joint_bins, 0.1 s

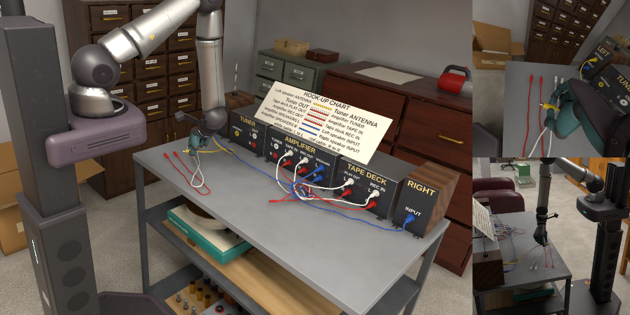R joints 10 60 -4 115 -89 -45 31, 406 63 71, -18 19 -96, 59 81 5, 1, tips 17 35 106, 20 55 108, 6 45 63, -10 43 56, -22 41 51. Torso joints 821. Base. Camera -349 -902 697, 64 62 -46, 72 -69 6

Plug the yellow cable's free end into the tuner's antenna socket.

127 127 131 137 162 128 118 0 128 128 128 128 128 128 128 128 128 128 128 128 128 128 128 128 128 128 128
